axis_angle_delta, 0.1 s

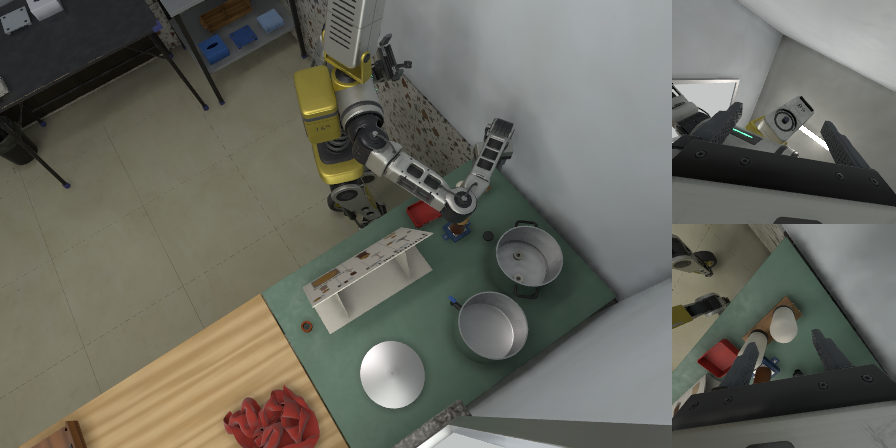R 447 -233 163, 0 0 -100, 99 -16 0, 75. L 219 149 366, 10 -47 88, -10 87 47, 110. Base. Camera -82 -913 1525, -1 40 -92, 97 -20 -10

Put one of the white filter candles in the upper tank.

right position: 0.0 0.0 -1.6
left position: 0.0 0.0 0.0
base: 0.0 0.0 0.0
